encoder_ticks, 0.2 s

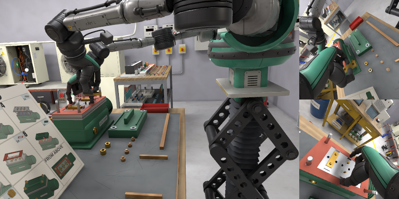R joints 82 -5 -86 49 48 -70 62, 619 85 158, -2 -3 -100, 100 -3 -2, 53, tips 15 2 124, 15 94 125, 6 45 62, -10 43 56, -22 42 51. L joints 96 62 -97 86 126 -71 -74, 490 255 224, 7 0 -100, 0 100 0, 6, tips 18 -32 107, 18 -60 109, 7 -45 62, -10 -43 56, -22 -42 51. Torso joints 359. Base. Camera 213 852 374, 16 -95 -27, -99 -15 -6
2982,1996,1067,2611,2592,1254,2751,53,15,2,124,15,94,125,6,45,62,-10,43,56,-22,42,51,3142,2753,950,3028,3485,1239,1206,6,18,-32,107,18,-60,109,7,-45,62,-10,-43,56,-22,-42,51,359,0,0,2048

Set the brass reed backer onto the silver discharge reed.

3000,2000,1082,2624,2602,1230,2741,53,15,2,124,15,94,125,6,44,64,-10,42,57,-21,41,51,3143,2754,950,3030,3485,1239,1207,0,18,-41,102,20,-49,103,7,-45,62,-10,-43,56,-22,-42,51,359,0,0,2048
